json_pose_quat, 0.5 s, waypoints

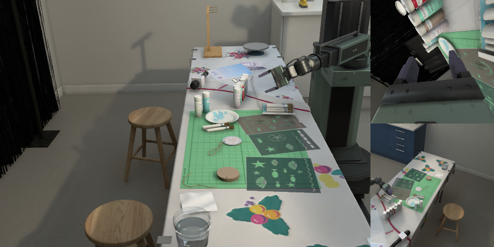R 390 -510 875, -12 -89 -44, 36 38 -85, 68. Base. Camera 2231 -740 1551, -90 -8 -43, -6 100 -5
{"arm": {"position": [0.390, -0.510, 0.875], "rotation": [0.048, 0.189, 0.828, -0.526], "gripper": 0.068}, "base": [0.000, 0.000, 0.000]}

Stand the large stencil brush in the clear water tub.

{"arm": {"position": [0.389, -0.494, 0.826], "rotation": [0.157, 0.504, 0.774, -0.350], "gripper": 0.028}}
